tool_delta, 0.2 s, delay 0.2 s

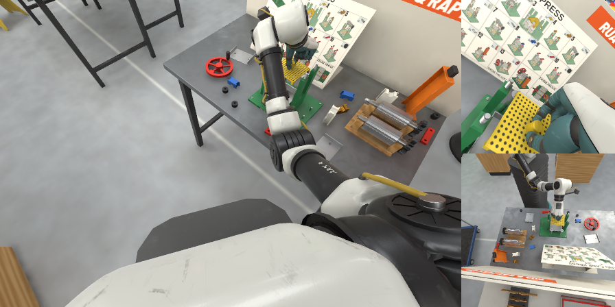R 218 459 589, 4 100 4, 70 -6 72, 5, tips 16 33 124, 16 60 125, 6 45 63, -10 43 56, -22 42 51. Base. Camera 637, 1 89 46, 100 -1 0

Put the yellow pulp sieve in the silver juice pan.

R501499508501500495495t502515495i502484494m500500501r499500500l501500500 B500500500
